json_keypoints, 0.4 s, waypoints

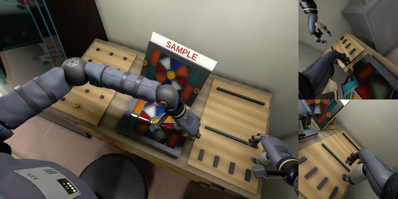R 521 -452 111, 0 0 -100, 93 37 0, 36, tips 15 21 124, 24 73 126, 6 72 125, -10 40 66, -21 39 60. L 463 -217 63, 0 -1 -100, -1 100 -1, 36, tips 15 -21 125, 24 -72 125, 6 -73 125, -10 -41 65, -22 -40 58. Base. Camera 270 -194 708, 34 25 -91, 54 -84 -3
{"right": {"points": [521.2, -452.5, 231.5, 494.8, -462.7, 111.5, 546.9, -442.2, 111.4], "thumb": [14.9, 21.4, 124.4], "index": [23.6, 72.7, 125.7], "middle": [6.0, 72.2, 125.5], "ring": [-9.8, 40.3, 65.8], "little": [-21.5, 39.0, 59.7]}, "left": {"points": [462.9, -216.1, 183.2, 462.3, -188.7, 63.1, 462.8, -244.8, 63.4], "thumb": [15.3, -21.3, 124.5], "index": [24.0, -72.0, 125.3], "middle": [6.4, -72.8, 125.0], "ring": [-10.1, -41.1, 64.6], "little": [-21.8, -39.7, 58.1]}, "base": [0.0, 0.0, 0.000]}

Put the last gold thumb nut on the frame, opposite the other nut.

{"right": {"points": [521.1, -451.7, 231.9, 495.0, -462.0, 112.0, 546.6, -441.6, 111.9], "thumb": [15.0, 21.6, 124.9], "index": [23.6, 72.6, 125.7], "middle": [6.0, 71.8, 125.0], "ring": [-9.9, 40.3, 65.7], "little": [-21.3, 39.0, 59.7]}, "left": {"points": [420.3, -69.9, 196.8, 420.4, -42.1, 76.8, 419.1, -98.2, 76.9], "thumb": [15.4, -20.8, 124.5], "index": [24.0, -72.1, 125.3], "middle": [6.3, -72.8, 124.9], "ring": [-10.1, -40.1, 65.6], "little": [-21.3, -38.7, 59.7]}}
